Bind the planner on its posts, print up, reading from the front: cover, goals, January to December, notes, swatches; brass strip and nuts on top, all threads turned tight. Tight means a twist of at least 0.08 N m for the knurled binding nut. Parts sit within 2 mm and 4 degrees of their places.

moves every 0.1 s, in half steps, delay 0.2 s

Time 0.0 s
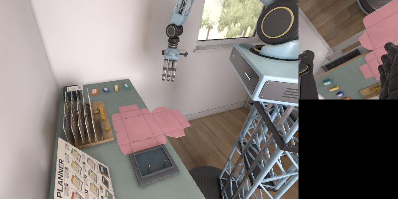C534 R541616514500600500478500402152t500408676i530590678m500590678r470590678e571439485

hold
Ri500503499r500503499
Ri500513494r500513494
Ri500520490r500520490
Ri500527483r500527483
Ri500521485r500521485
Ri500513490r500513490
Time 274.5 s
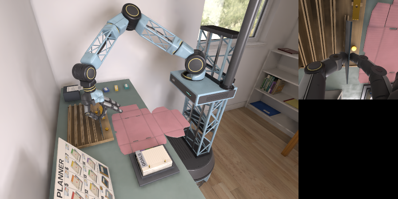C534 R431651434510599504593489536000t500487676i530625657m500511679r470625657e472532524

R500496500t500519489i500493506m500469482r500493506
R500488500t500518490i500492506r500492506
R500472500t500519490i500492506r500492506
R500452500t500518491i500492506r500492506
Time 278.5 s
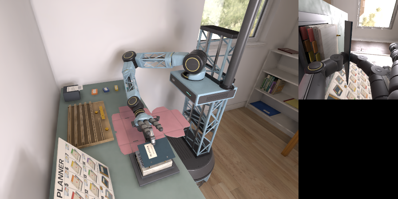C534 R508654388535516408504401485000t500489675i530599675m500509677r470599675e468614563

R493508497498498501500
R489516495497498502500
R489516495
R493510497497500500500
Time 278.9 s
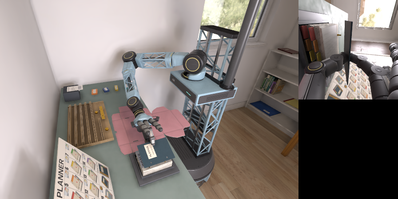C534 R507655388536515408505401485000t500489675i530599675m500509677r470599675e468615563

R496504498
hold
hold
hold
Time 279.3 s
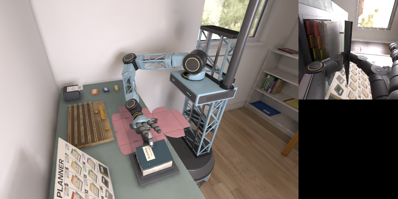C534 R506657387536514408505401487000t500489675i530599675m500509677r470599675e469618562

R500502500501502502500
R503504500
R503506500
R500508500
R499504498507500503500
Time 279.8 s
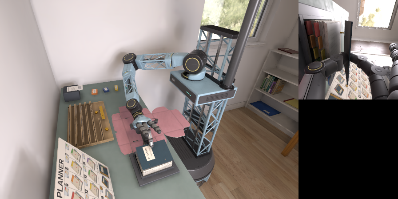C534 R506657387535514407505401487000t500489675i530599675m500509677r470599675e469618563

R500498497511500505500
R502496496510500503500
R502498499506500501500
R500498500504500502500
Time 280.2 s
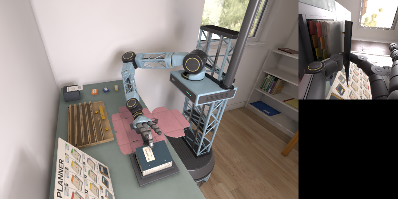C534 R506658387535520408507402482000t500489675i530599675m500509677r470599675e466611560

hold
hold
hold
R500498500t500509496m500484493
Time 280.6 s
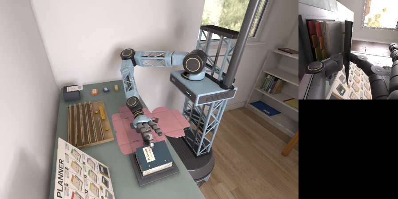C534 R506658387534522409508402479000t500489675i530599675m500509677r470599675e466608559

R500496503t500501500m500499500
R499494506t500499500m500501500
R497494512
R490496527t500500499m500500499
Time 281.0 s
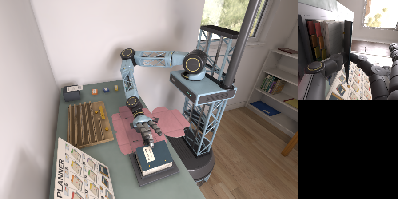C534 R506657387534522409508402479000t500488675i530599675m500510678r470599675e466608559

R482496543501498502500t500499499m500500499
R477484546505494506500m500501499
R473470541508486514500m500501500
R472456533510480520500t500499501i500511493m500502501r500511493e499374496
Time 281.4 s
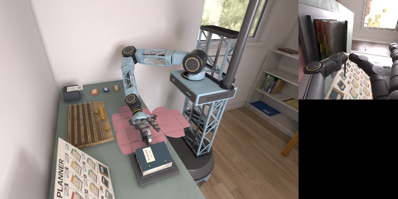C534 R503656394535523409509403479001t500487675i530599675m500511677r470599675e467605564

R469450529509478523500t500498501i500518488m500502501r500515491e504374492
R469448529510476525500i500519487r500515490e509372481
R469448529513476525500i500514489r500512491e515370480
R469448529513474525500i500508493m500501500r500509492e520376476
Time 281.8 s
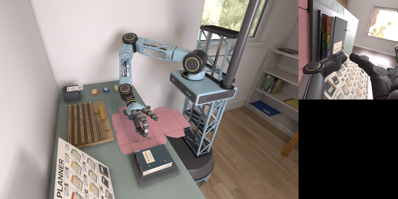C534 R497647402542534416527407475004t500485675i530612667m500513678r470612668e468581566

R469448529511474526500i500505496r500511491e523386474
R468448528510476525500t500499500e527394476
R470448527510476525500i500501499r500507493e528406477
R475456523510480520500r500503497
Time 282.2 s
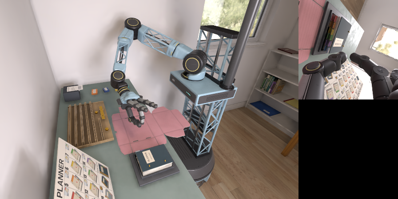C534 R490636409549552429550417474006t500485675i530625657m500514678r470622660e474550561

R482468516508486514500r500503497
R491482509506492508500i500501499
R497494502502496503500
hold
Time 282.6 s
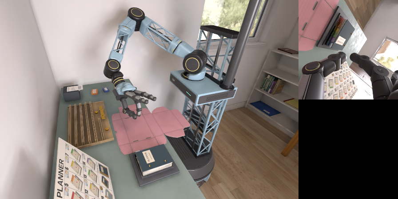C534 R486629413549561438562425476007t500484675i530624657m500514678r470622659e479538558

hold
Rm500501500
Rt500489505m500511504
Rt500467508m500536507
Rt500444505m500559503
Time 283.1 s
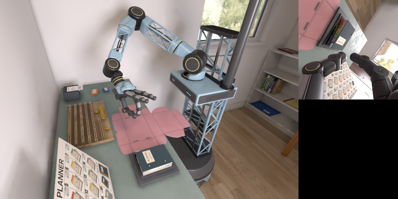C534 R486629413550561438562425476008t500484676i530624657m500515678r470622659e478538558

Rt500439498m500561496
Rt500453493m500542493
hold
Rt500486495
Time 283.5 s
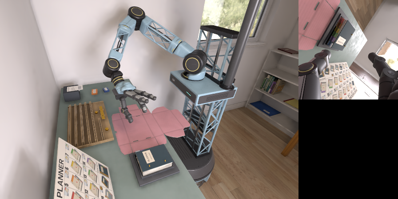C534 R486629413550561438562425476112t500435684i530624657m500570684r470622659e478538558

Rm500502499
R498500501t500499498m500499499r500502498
R495502506502498503500t500504499m500495499
R489504513502494506500t500508500m500492500
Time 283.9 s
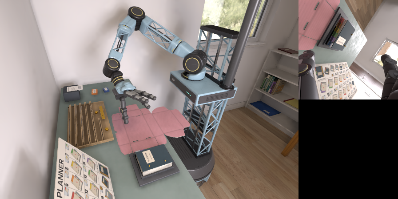C534 R486629413550561438562425476152t500408676i530624657m500590678r470622659e478538558

R489504515502494506500t500509500m500491500
R486506518502494506500t500510500m500490500
R484508519504492509500t500509500m500490500
R482508520505492511500t500507499m500490499
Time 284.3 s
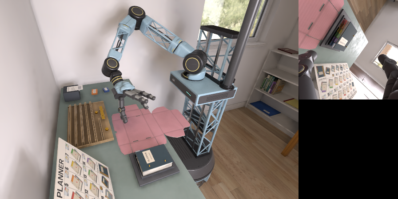C534 R484630416549564441566428478139t500418677i530624657m500580678r470621660e479537558

R482508523505490511500t500506499m500490499
R481508526505490511500t500506499m500490500
R479510525507490510500t500507500m500490501
R479510525505490511500t500508500m500489500
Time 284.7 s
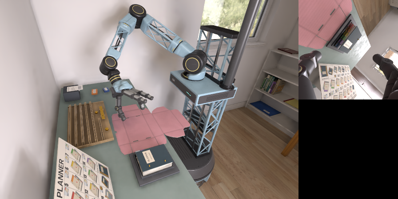C534 R480632421548569446572434480116t500427676i530624657m500566678r470621660e480534557

R479510525505490511500t500509500m500488500
R480510527505490511500t500509500m500489500
R480510524505490511500t500509500m500489496
R479510525507490513500t500509500m500489490
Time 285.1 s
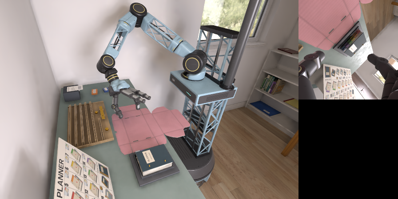C534 R476634426547574451578440483097t500434676i530624657m500554678r470621660e481532557

R479510525507490513500t500509500m500489486
R480510527505490511500t500509500m500490487
R480510527505490511500t500509497m500491492
R480510527505490511500t500510492m500491496
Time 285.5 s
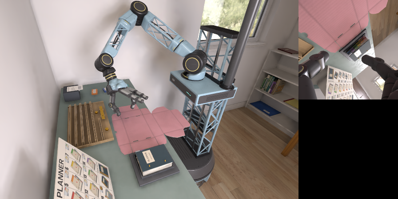C534 R471636432543579458584447487071t500444676i530624657m500539668r470621660e483530556

R480510524507490513500t500511487m500491499
R480510524507490513500t500511485m500490500
R480510527505488511500t500510489m500495500
R480510527505490511500t500508494m500495500
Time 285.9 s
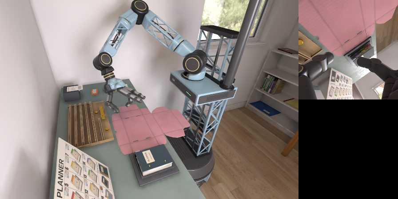C534 R467638438540584464589454492047t500457669i530624657m500527660r470621660e484528556

R479510525505490511500t500507499
R480510524507490513500t500506501
R479510525507490513500t500505501
R480510527505490511500t500506500
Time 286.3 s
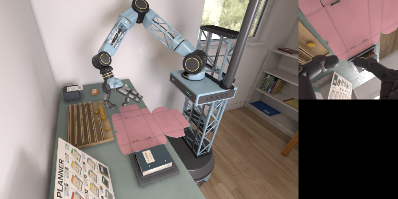C534 R462641443536588470592462498028t500469657i530624657m500520660r470621660e485526555

R480510527505490511500t500505500
R480510527507490513500t500505500
R481510526507490513500t500501499m500498499
R481510526505490511500t500503498i500496504m500493497r500501499
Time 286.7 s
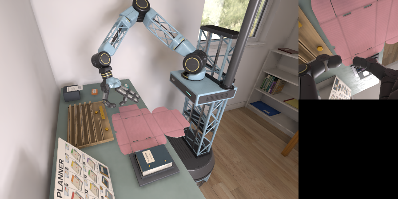C534 R458643449530592476595470503021t500475658i530624657m500519660r470621660e486524555

R480512527505490511500t500502500i500501500m500499500r500503497
R479510525505490511500t500502499i500499501m500498499r500503498
R480510524507490513500t500501501i500501499m500503502r500505496
R480510527507490513500i500502498m500503501
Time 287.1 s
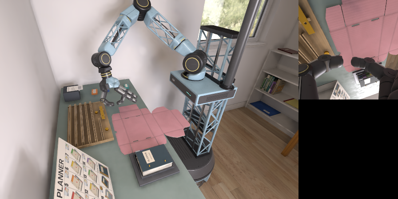C534 R453646456523596482597478511015t500478657i530624658m500516659r470621661e488522554

R480510527505490511500
R480510527505490511500
R479512525507490513500
R480512524507490513500
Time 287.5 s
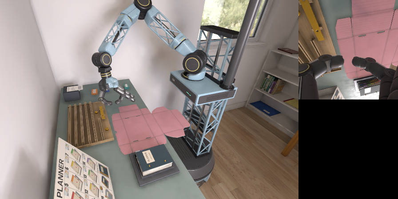C534 R449648461517598487597485517016t500479658i530622659m500519660r470624658e489520554

R479512525505490511500
R477512526505490511500
R476514525504490512500
R475514523504490512500
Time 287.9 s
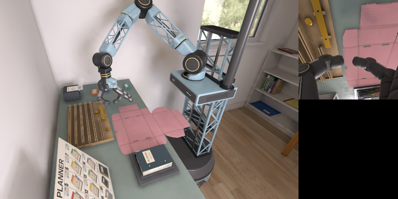C534 R444650466510599492597492524017t500479658i530623659m500519660r470623658e490518553

R472516520505492511500
R469518515505494511500
R468522511504494509500
R468524511503494508500
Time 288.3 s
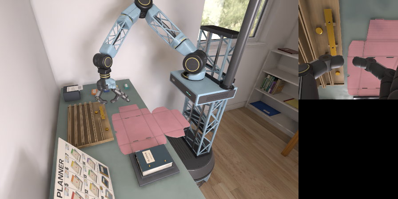C534 R438653471503600495595499531017t500479658i530623659m500519660r470623658e490518553

R467522506502494506500
R470520502503496505500
R476518497502498503500
R479516495
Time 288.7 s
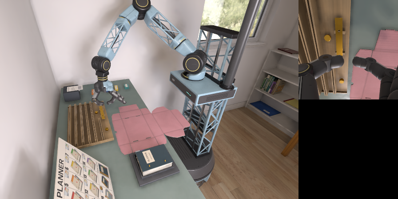C534 R430659474497600498593503536017t500479658i530623659m500519660r470623658e486522550

R481514494
R483512493
R489508495
hold
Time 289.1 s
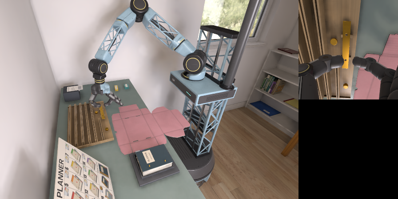C534 R426662473496600498593504536017t500479658i530623659m500519660r470623658e483524549

hold
hold
R500514500
R500528500
